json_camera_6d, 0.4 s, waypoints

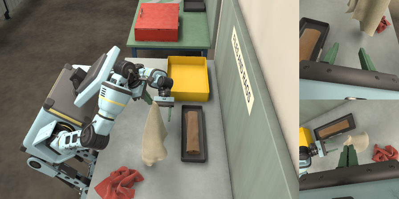R 1 8 1313, 49 63 61, -16 75 -65, 2. L 74 106 1613, -7 96 -25, -100 -5 8, 53. Base. Camera 1276, -3 -76 -65
{"right": {"position": [0.001, 0.008, 1.313], "rotation": [0.858, -0.218, -0.466, -0.161, 0.747, -0.645], "gripper": 0.002}, "left": {"position": [0.074, 0.106, 1.613], "rotation": [-0.062, -0.259, -0.964, -0.996, -0.050, 0.077], "gripper": 0.053}, "base": [0.000, 0.000, 0.000]}

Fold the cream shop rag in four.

{"right": {"position": [-0.001, 0.008, 1.313], "rotation": [0.870, -0.408, -0.277, 0.075, 0.664, -0.744], "gripper": 0.000}, "left": {"position": [0.074, 0.106, 1.612], "rotation": [-0.062, -0.259, -0.964, -0.996, -0.050, 0.078], "gripper": 0.053}, "base": [0.000, 0.000, 0.000]}
